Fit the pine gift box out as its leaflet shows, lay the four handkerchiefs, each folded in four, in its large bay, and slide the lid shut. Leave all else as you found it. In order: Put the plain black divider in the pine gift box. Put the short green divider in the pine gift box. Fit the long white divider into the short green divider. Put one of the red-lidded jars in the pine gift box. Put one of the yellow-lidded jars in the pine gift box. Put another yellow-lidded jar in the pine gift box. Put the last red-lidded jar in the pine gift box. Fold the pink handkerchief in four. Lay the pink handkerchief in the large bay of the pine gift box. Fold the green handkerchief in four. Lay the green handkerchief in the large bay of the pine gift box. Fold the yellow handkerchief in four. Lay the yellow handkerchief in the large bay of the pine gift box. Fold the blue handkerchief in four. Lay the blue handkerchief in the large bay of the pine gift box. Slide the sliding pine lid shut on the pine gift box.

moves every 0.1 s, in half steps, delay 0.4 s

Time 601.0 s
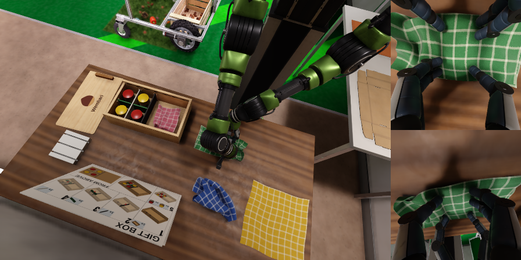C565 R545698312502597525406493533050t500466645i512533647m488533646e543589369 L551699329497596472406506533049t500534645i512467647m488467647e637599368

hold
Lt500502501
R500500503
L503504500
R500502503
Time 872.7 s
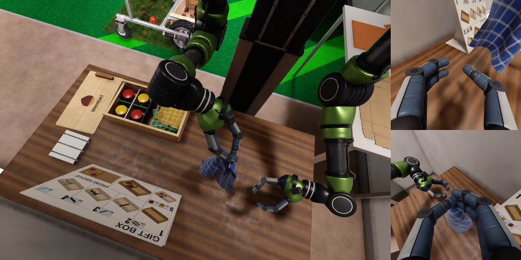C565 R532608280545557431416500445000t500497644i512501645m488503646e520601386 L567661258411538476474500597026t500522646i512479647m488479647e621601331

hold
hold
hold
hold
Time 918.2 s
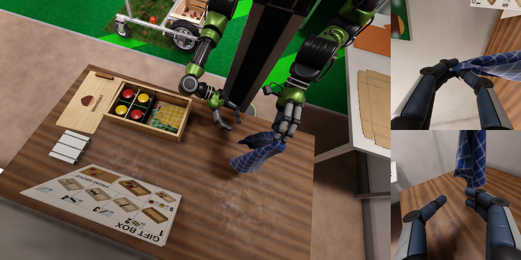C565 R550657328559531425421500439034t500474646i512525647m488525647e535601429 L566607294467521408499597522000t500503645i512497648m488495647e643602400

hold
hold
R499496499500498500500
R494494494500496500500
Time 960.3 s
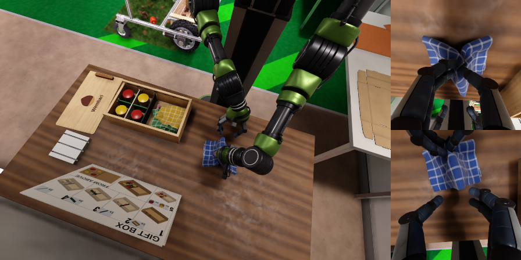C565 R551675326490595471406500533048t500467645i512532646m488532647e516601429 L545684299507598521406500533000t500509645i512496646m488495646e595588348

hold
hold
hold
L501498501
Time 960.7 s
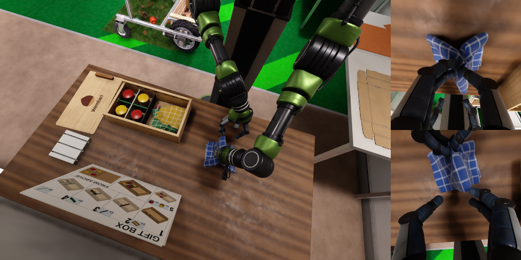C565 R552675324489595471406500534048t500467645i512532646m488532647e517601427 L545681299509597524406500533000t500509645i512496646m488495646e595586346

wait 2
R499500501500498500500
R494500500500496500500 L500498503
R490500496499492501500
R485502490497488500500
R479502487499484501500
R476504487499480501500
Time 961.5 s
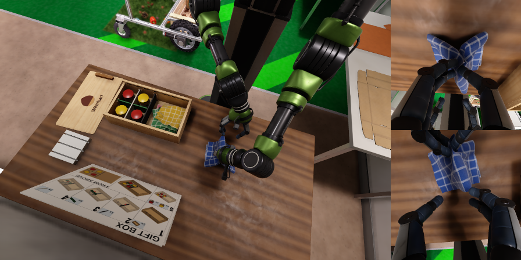C565 R552675324490595471406500533048t500467645i512532646m488532647e517601427 L545681299509596525406500533000t500509645i512496646m488495646e594586346

R478506485497480503500
R482510487499482501500
R486514488
R492518488
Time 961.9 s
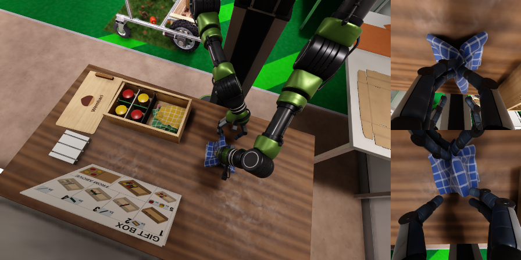C565 R550675323491595470404500527048t500467645i512532646m488532647e517601426 L545681299509596525406500533000t500509645i512496646m488495646e594586346

R493520490
R496522490
R497524491
R499522493
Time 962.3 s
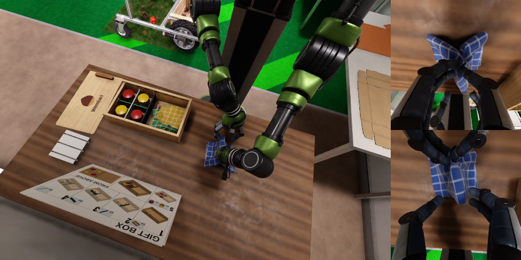C565 R547677320493595468402499518048t500467645i512532646m488532647e517601423 L545681299509596525406500533000t500509645i512496646m488495646e594586346

R499520493
R499516496
R500512497
hold
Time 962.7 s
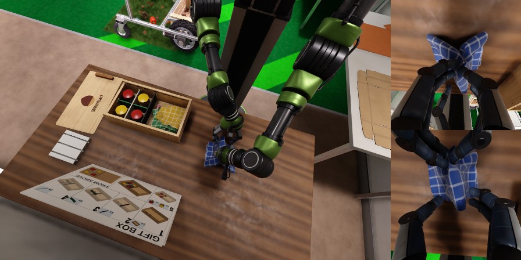C565 R546681318493595468402499517048t500467645i512532646m488532647e518601420 L545681299509596525406500533000t500509645i512496646m488495646e594586346

R500502500
hold
hold
hold
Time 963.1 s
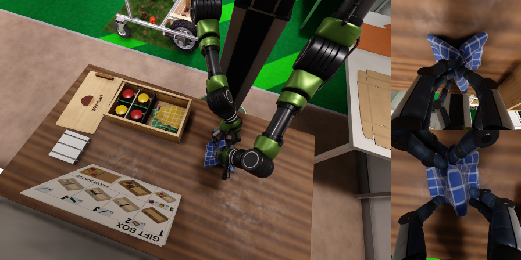C565 R546684317493595468402499517048t500467645i512532646m488532647e518601418 L545681299509596525406500533000t500509645i512496646m488495646e594586346

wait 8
Rt500501500m500499500
Rt500505500i500496500m500495500
hold
Rt500505500i500496500m500495500
Rt500505500i500496500m500495500
Rt500505500i500496500m500495500
Rt500505500i500496500m500495500
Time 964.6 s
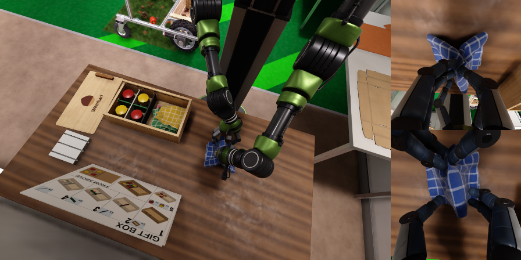C565 R546684317493595468402499517044t500469645i512531646m488530647e518601418 L545681299509596525406500533000t500509645i512496646m488495646e594586346

Rt500505500i500496500m500495500
Rt500505500i500496500m500495500
Rt500505500i500496500m500495500
Rt500505500i500496500m500495500
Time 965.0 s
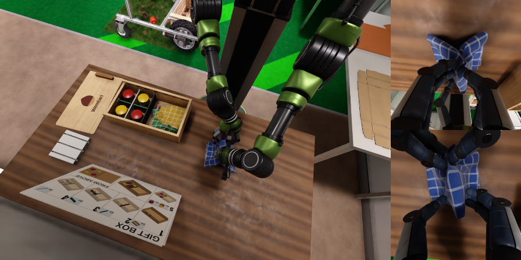C565 R546684317493595468402499517032t500475645i512526646m488524646e518601418 L545681299509596525406500533000t500509645i512496646m488495646e594586346

Rt500505500i500496500m500495500
Rt500505500i500496500m500495500
Rt500505500i500496500m500495500
Rt500505500i500496500m500495500
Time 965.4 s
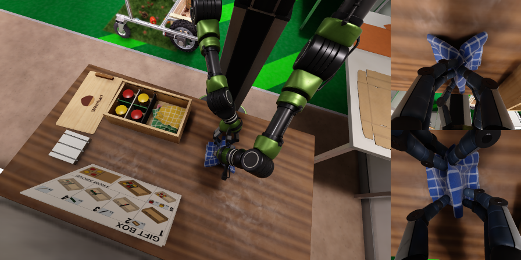C565 R546684317493595468402499517022t500481645i512521646m488518647e518601418 L545681299509596525406500533000t500509645i512496646m488495646e594586346

Rt500505500i500496500m500495500
Rt500505500i500496500m500495500
Rt500505500i500496500m500495500
Rt500505500i500496500m500495500
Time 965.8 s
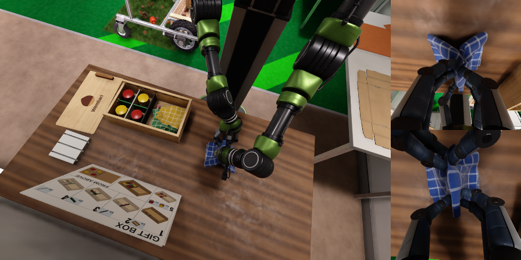C565 R546684317493595468402499517011t500487645i512517646m488513647e518601418 L545681299509596525406500533000t500509645i512496646m488495646e594586346

Rt500505500i500496500m500495500
Rt500506499i500495500m500494499
Rt500506499i500495500m500492499
Rt500502499i500494500
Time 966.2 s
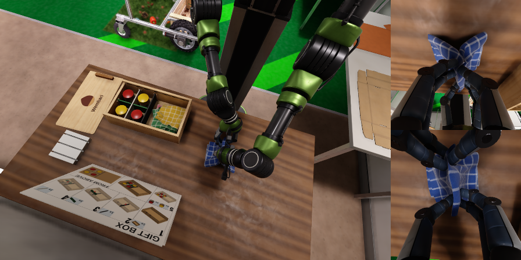C565 R546684317493595468402499517001t500492646i512513646m488508647e518601418 L545681299509596525406500533000t500509645i512496646m488495646e594586346

Ri500493499m500496498
Ri500492499
Ri500492499
Rt500504498i500494498m500496498
Rt500513494i500491495m500489495
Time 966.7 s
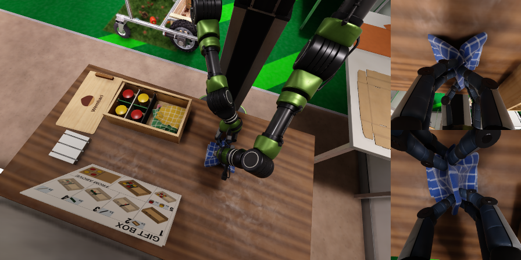C565 R546684317493595468402499517000t500492647i512510648m488506649e518601418 L545681299509596525406500533000t500509645i512496646m488495646e594586346

Rt500522489i500485492m500482492
Rt500527484i500480489m500478489
hold
hold
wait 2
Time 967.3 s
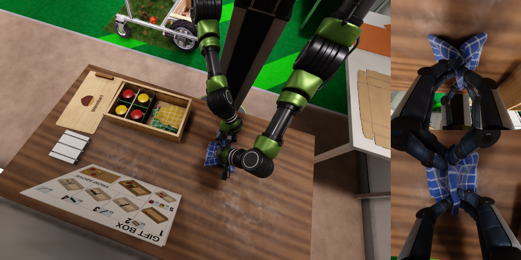C565 R546684317493595468402499517000t500492647i512506647m488506648e518601418 L545681299509596525406500533000t500509645i512496646m488495646e594586346

hold
R501496501 L501494501
R501490501 L501488501
R501480501497502500500 L500480503
R503472503497504500500 L500472503501498501500
R503462503 L500464503503498500500
R503458503500506500500 L500456503
R504454502500506500500 L500454503501498499500
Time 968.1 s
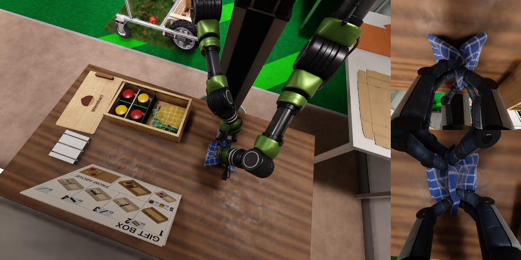C565 R546684317493595468402499518000t500493646i512506647m488505648e518601418 L545681299509596525406500533000t500509645i512496646m488495646e595587346

R504452502500506500500 L499452501501498499500
R504452502499506499500 L499452501503498500500
R501452501497506500500 L500452503503498500500
R503452503497508500500 L500452503503498500500
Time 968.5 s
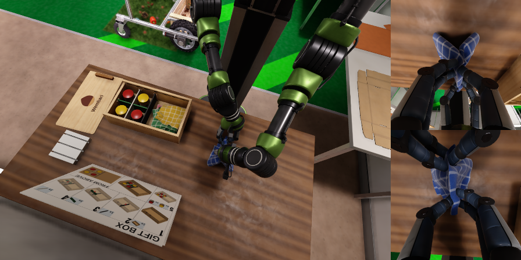C565 R546679317493594467402499520000t500493646i512506647m488505648e518601420 L545676300509596526405500532000t500509645i512496646m488495646e596588349

R503452503 L500452503504496499500
R503450503500506500500 L500454503
R501450504500506500500 L498454504
R501448510500506500500 L496450510501498499500
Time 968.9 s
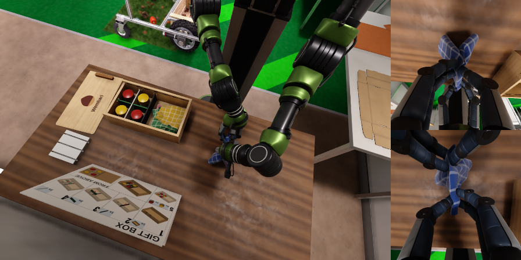C565 R546671317492594467403500523000t500493646i512506647m488505648e517601423 L544668300508596527405500531000t500509645i512496646m488495646e598590351

R500446514 L493446515
R497440523 L491440522
R494438525 L488438528
R492440527 L488442531
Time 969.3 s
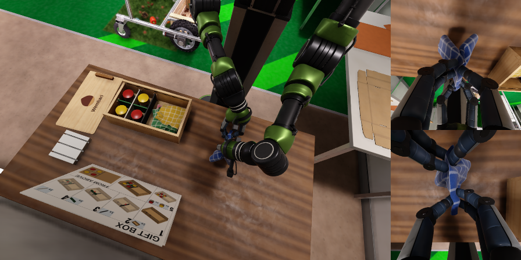C565 R547663317491594467404500527000t500493646i512506647m488505648e517601424 L544660300508595529405499530000t500509645i512496646m488495646e598591353

R494448525 L488450528
R495460521 L492462521
R497472514 L494474514
L497486508
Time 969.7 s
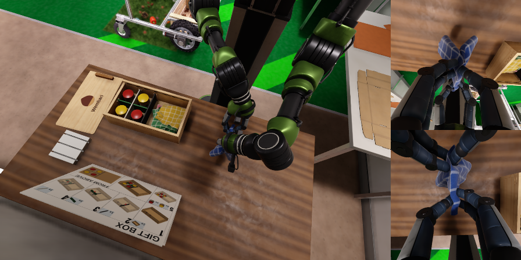C565 R546653320490594467404500528000t500493646i512506647m488505648e516601428 L543651303509595529404500529000t500509645i512496646m488495646e599592356

L498492504
hold
hold
hold
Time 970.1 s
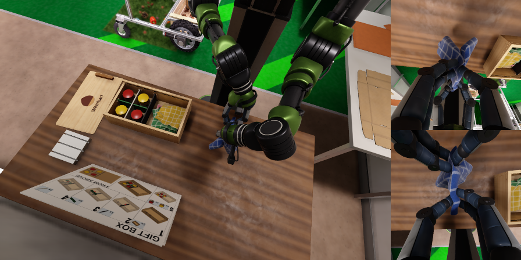C565 R545646323490594467404500528000t500493646i512506647m488505648e516601431 L541644306509595529404500529000t500509645i512496646m488495646e600593358

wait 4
B500497500
B500490500
B500479500
R494498506 B500468500
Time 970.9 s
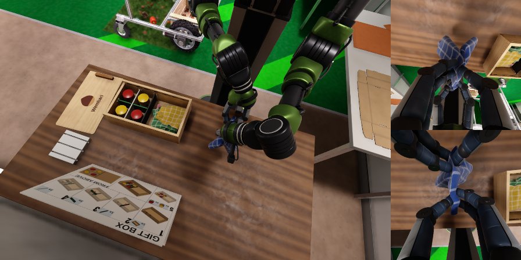C565 R545645323490594467404500529000t500493646i512506647m488505648e516601431 L541643307509595529404500529000t500509645i512496646m488495646e599593358

R490498507499500499500 B500459500
B501451500
B501444500
B501440500
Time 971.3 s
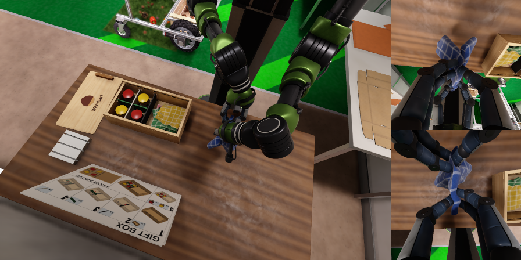C565 R542646324490594467404499529000t500493646i512506647m488505648e512601432 L538643308508595529404499529000t500509645i512496646m488495646e595593360

B500438500
B500437500
B501438500
B501440500
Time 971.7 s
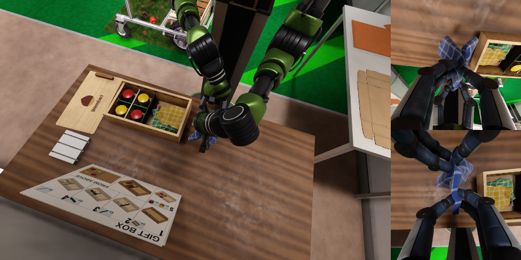C565 R522645332490594467404500529000t500493646i512506647m488505648e492601439 L518643315509595529404500529000t500509645i512496646m488495646e576593366

B500445500
B500451500
L504498502 B501459500
L507498502501498501500 B501468500
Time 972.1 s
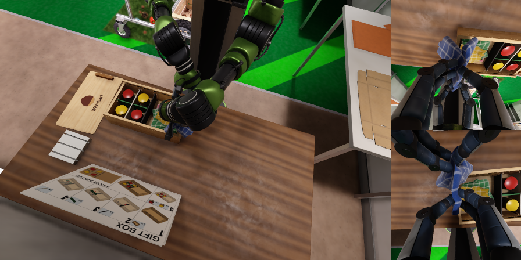C565 R496645341490594467404500529000t500493646i512506647m488505648e467601448 L492643324509595529404500529000t500509645i512496646m488495646e551593375

B500478500
B500489500
hold
hold
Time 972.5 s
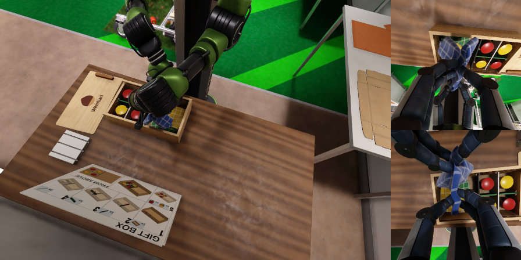C565 R475645348491594467404501529000t500493646i512506647m488505648e447601455 L471643331509595529404500529000t500509645i512496646m488495646e530593383

hold
hold
hold
hold
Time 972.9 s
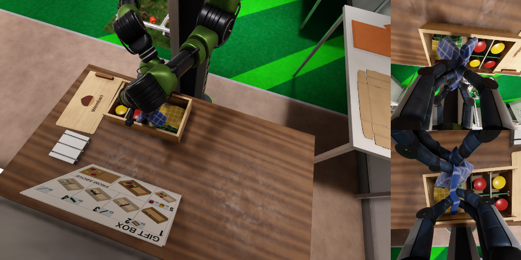C565 R470645350491594467404500528000t500493646i512506647m488505648e441601457 L466643333509595530404500528000t500509645i512496646m488495646e525594385

hold
hold
hold
hold
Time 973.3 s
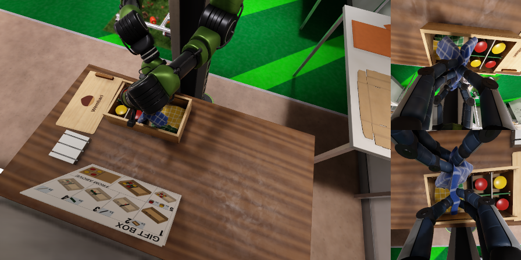C565 R471645349490594467404500529000t500493646i512506647m488505648e441601457 L467643333508595530404499528000t500509645i512496646m488495646e525593385

hold
hold
R508498503 L508498503
R520498503 L518498502
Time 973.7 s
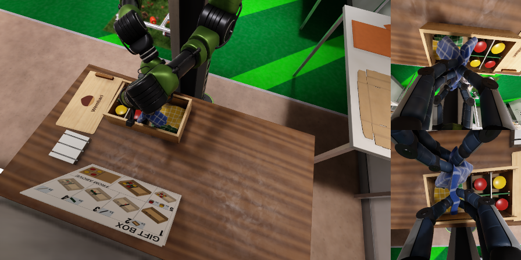C565 R470645350490594467404500529000t500493646i512506647m488505648e441601457 L466643333508595530404500528000t500509645i512496646m488495646e525593385

R541496502 L541496502
R561496500 L561496500
R583494501 L582494499
R595494501 L595494501
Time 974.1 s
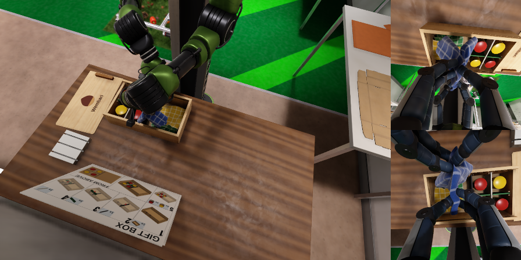C565 R471645350490594467404500529000t500493646i512506647m488505648e441601457 L467643333508595530404500528000t500509645i512496646m488495646e525594385

R602494503 L600496501500500497500
R602496503 L600498501
R599500502 L598502501
R593506502 L593506499
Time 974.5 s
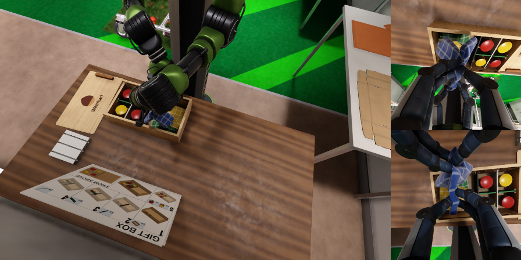C565 R479645349490594467404500529000t500493646i512506647m488505648e442601455 L475643333508595530404499528000t500509645i512496646m488495646e529595387

R589508501 L589510501
R586512501 L586512501
R581518501500500497500 L581518501
R571526502 L569526500
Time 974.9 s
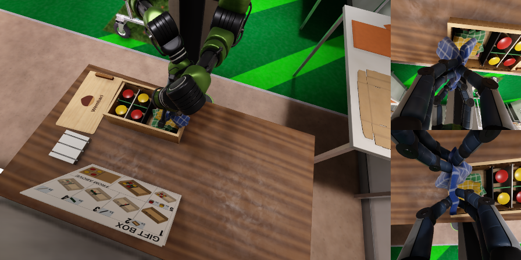C565 R496645349490594467404500529000t500493646i512506647m488505648e445601449 L492642333509595529404500528000t500509645i512496646m488495646e535597391

R547536503499500496500 L547536503499502496500
R521544505497500494500 L523544503499502493500
R498546507497500491500 L500546506497500491500
R484546510496500490500 L483546508497500491500
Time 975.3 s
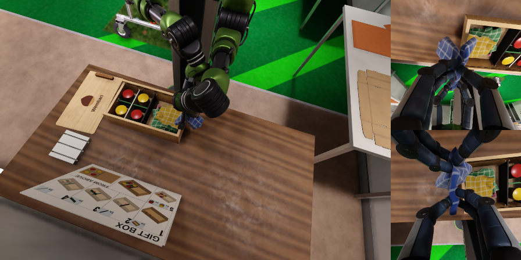C565 R510647349490594467404500529000t500493646i512506647m488505648e450600443 L506645332509595530404500528000t500509645i512496646m488495646e540599394

R473538512496500490500 L471540511496500490500
R464532515496500490500 L463532513496500490500
R459524515496500490500 L457524516496500490500
R454520516496500490500 L452518516497500491500
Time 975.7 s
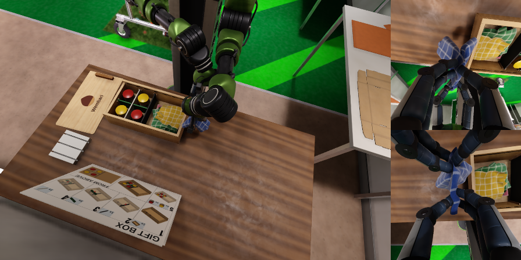C565 R516654349492594467404502529000t500493646i512506647m488505648e451600442 L512652332511595529404503529000t500509645i512496646m488495646e541599396

R452516516497500491500 L450516517497500491500
R452516516497500491500 L450516517496500493500
R454516516497500491500 L452518516496500493500
R456518514497500491500 L456518514496500493500
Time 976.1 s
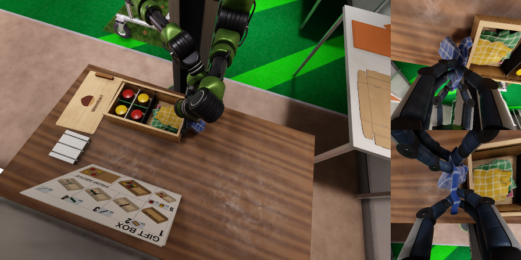C565 R511659350498594465405508529000t500493646i512506647m488505648e447601446 L507658334517595528405509529000t500509645i512496646m488495646e539599396

R457518516497500491500 L457518513496500493500
R459518515497500491500 L459518515496500493500
R460518513497500491500 L459520515497500491500
R460520513496500493500 L460520513
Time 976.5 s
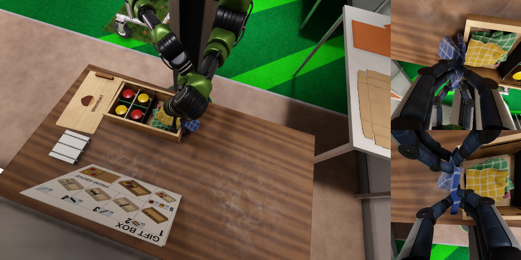C565 R504662353503593463405514529000t500493646i512506647m488505648e443601452 L499661336522594526405514529000t500509645i512496646m488495646e537599396

R463520513497500494500 L462520512497498494500
R464520515 L464520512
R466520513499500496500 L466520513499500496500
R467520512 L467520512
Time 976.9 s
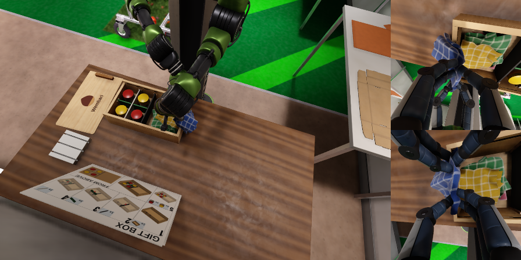C565 R497666355507592462406519528000t500493646i512506647m488505647e440601458 L492664338526593524406519529000t500509645i512496646m488495646e534598396

R470520512499500496500 L469518511497500497500
R474516511 L473516509
R480512508 L480512508499500499500
R486506505 L487508507
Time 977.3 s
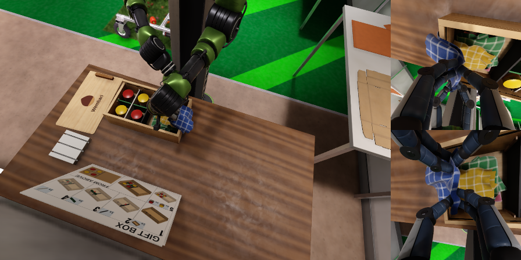C565 R491669357510592461407522528000t500493646i512506647m488505647e439601462 L486668340529593524407522528000t500509645i512496646m488495646e532598395

R493504504
hold
hold
hold
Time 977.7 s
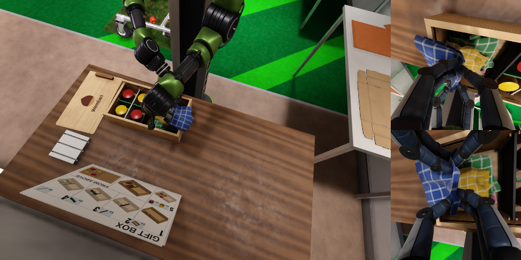C565 R486672358512591461407524528000t500493646i512506647m488505647e439601464 L481671342531592523407524528000t500509645i512496646m488495646e529597393

hold
R497500503 L499500501
R496502504 L494502503
R491506505 L490506504
R486508508 L484508507
R479512509 L477512508499500499500
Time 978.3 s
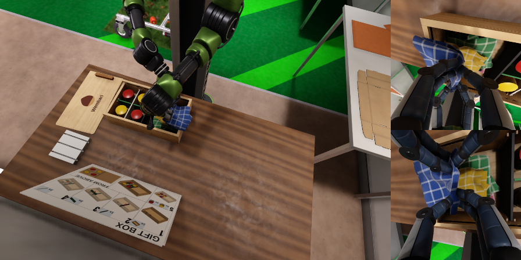C565 R485673358512591461407524528000t500493646i512506647m488505647e439601465 L481671342531592523407524528000t500509645i512496646m488495646e529597393

R474516511499498499500 L473514509
R471518511 L473518509
R471518511 L472518508
R473516509 L473518509
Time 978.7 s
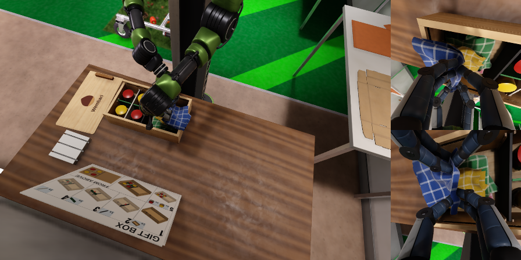C565 R484674359512591461407524528000t500493646i512506647m488505647e439601465 L479672342531592523407524528000t500509645i512496646m488495646e528597393

R476518509500500503500 L474518508501498501500
R479518509 L477518508
R481518507501500504500 L479518507501500504500
R481518507501500504500 L481518507
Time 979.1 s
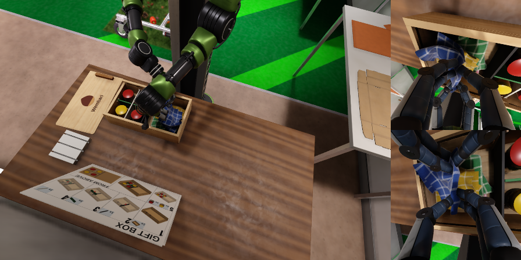C565 R479676360513591460407525527000t500493646i512506647m488505647e439601467 L475675344532592523407525528000t500509645i512496646m488495646e525596391

R483518505501500504500 L484518507500500506500
R484518507501500504500 L484518507
R486516508501500504500 L486518505500500506500
R487516507500500506500 L486516505501500504500
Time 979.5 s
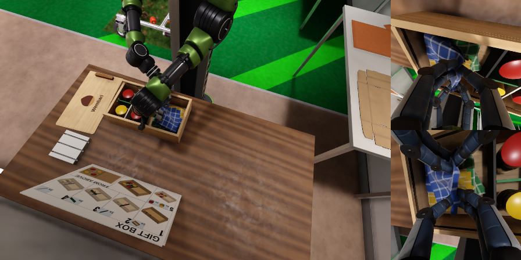C565 R475680361512591461407524527000t500493646i512506647m488505647e440601467 L471678345531592523407524528000t500509645i512496646m488495646e522594389

R489514505500500506500 L489514505503500506500
R490514504501500504500 L490512504
R493510504501500504500 L493510504500500506500
R496508504 L494508503
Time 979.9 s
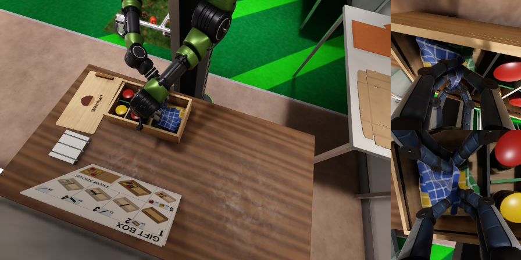C565 R472683362510592462406522528000t500493646i512506647m488505647e440601467 L468682346529593524406522528000t500509645i512496646m488495646e521594388

hold
R500502503 L499502501
hold
hold
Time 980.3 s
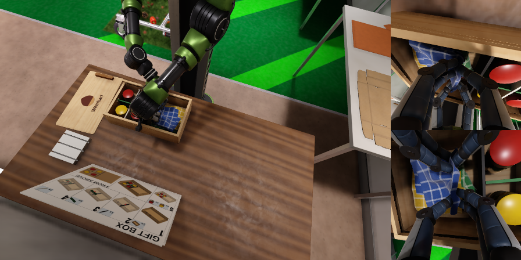C565 R470685363507592462406519528000t500493646i512506647m488505647e440601467 L466684346526593525406519528000t500509645i512496646m488495646e519593387

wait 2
R501498501500500503500t500522487i500483491m500482491 L501498501501500501500t500480489i500515492m500514493
Rt500509493i500495495m500494495 Lt500492495i500503496m500503497
R501496501501500504500t500493498i500508498m500509498 L501496501501500504500t500506500i500490500m500490500
R500496503501500504500t500487500i500512500m500514500 Lt500511501i500486501m500486501
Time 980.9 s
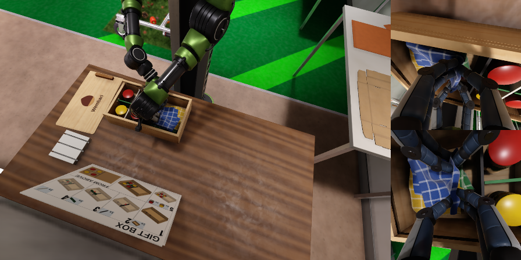C565 R470686363507592462406518528000t500493646i512506647m488505647e440601466 L465685346525594524406518528000t500509645i512496646m488495646e519593387

R501496501501500504500t500485501i500513501m500515501 L501496501501500504500t500513501i500485501m500485501
R501498501501500504500t500490501i500508501m500510501 L500498503501500504500t500508501i500491501m500492501
R501498501501500504500t500497500m500503500 L500498503t500503500i500497500
R501496501501500504500 L503498503501500504500
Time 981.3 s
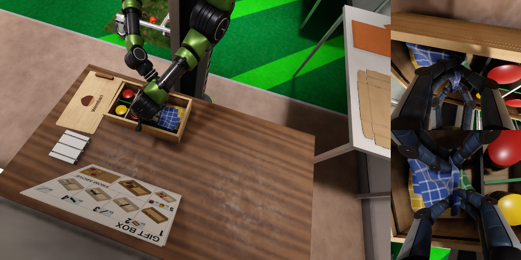C565 R470686363505593463405516528001t500491644i512509645m488508645e440601466 L465685346524594525406517528002t500510644i512492645m488491645e519593387

R501496501501500504500 L501496501501500504500
Lm500501500
Ri500499500
L503498503501498501500
